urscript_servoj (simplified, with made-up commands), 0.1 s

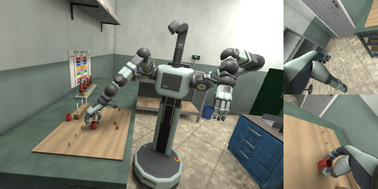R joints 125 -12 -17 88 3 -9 40, 619 -289 46, 0 0 -100, 81 -59 0, 28, tips 13 19 105, 20 59 105, 5 60 105, -8 34 55. L joints 152 49 50 110 65 -8 -33, 505 268 242, 0 0 -100, -100 0 0, 81, tips 13 10 103, 18 -89 104, 3 -89 105, -11 -90 102. Torso joints 706. Base. Camera 1077 158 455, -87 -35 -34, -41 91 11
right: servoj([2.1742, -0.2011, -0.3024, 1.5334, 0.0439, -0.1603, 0.6996])
right: rq_move(166)
right: set_thumb([0.013, 0.019, 0.105])
right: set_index([0.020, 0.059, 0.105])
right: set_middle([0.005, 0.060, 0.105])
right: set_ring([-0.008, 0.034, 0.055])
left: servoj([2.6450, 0.8561, 0.8809, 1.9209, 1.1425, -0.1391, -0.5717])
left: rq_move(0)
left: set_thumb([0.013, 0.010, 0.103])
left: set_index([0.018, -0.089, 0.104])
left: set_middle([0.003, -0.089, 0.105])
left: set_ring([-0.011, -0.090, 0.102])
set_torso([0.706])
set_base([0.000, 0.000, 0.0000])

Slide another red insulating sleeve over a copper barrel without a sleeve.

right: servoj([2.1649, -0.2003, -0.3010, 1.5300, 0.0466, -0.1540, 0.7016])
right: rq_move(192)
right: set_thumb([0.013, 0.024, 0.105])
right: set_index([0.020, 0.054, 0.105])
right: set_middle([0.005, 0.056, 0.105])
